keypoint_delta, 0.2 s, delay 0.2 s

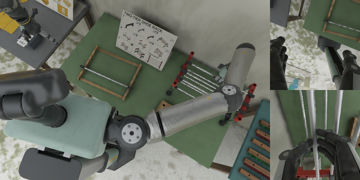R 492 990 370, 0 100 1, -52 1 -85, 6, tips 0 -13 144, 23 11 146, 0 11 146, -23 11 146. L -507 816 530, -1 100 0, 97 1 -24, 126, tips 0 76 145, 23 -74 147, 0 -74 147, -23 -74 147. Base. Camera 1260, -1 96 29, 100 1 0

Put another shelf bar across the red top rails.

R500510499496501495503501506t500518491i500491497m500490496r500490496 L500500500 B500500500
